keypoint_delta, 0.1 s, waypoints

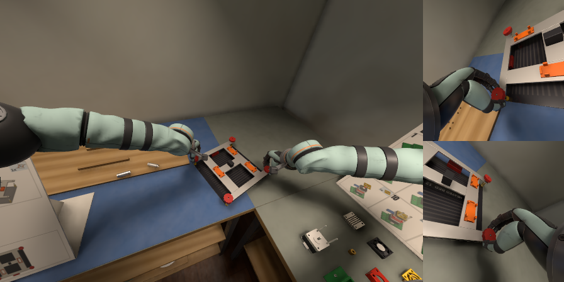R 241 437 339, -1 100 0, -6 0 100, 24, tips 12 22 104, 20 58 106, 6 58 105. L -50 438 386, 0 100 0, -20 0 -98, 24, tips 13 -20 104, 20 -57 105, 5 -56 105. Base. Head -12 30. Camera 483, 3 66 75, 100 -4 0

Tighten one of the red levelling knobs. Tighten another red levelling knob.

R491500482497500516507500486t502517495i499491498m500492498 L501500525499499516502499485t501486497i498508498m500507498 E498499
